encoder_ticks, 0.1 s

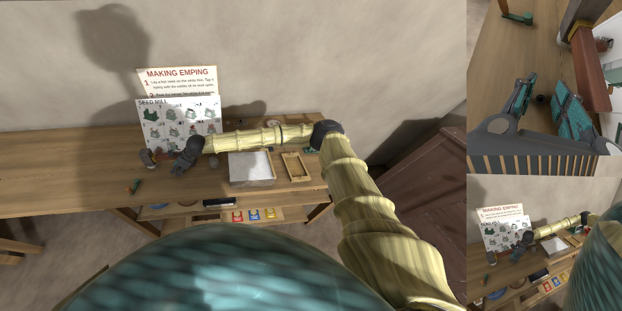R joints 81 7 81 106 71 47 12, 530 356 36, -2 59 -81, 100 2 0, 38. Torso joints 633. Camera 126 11 677, 63 10 -77, 15 -99 0
2971,2132,2964,3256,2860,2582,2187,38,633

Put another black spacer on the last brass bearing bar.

2969,2132,2962,3256,2857,2581,2189,38,633
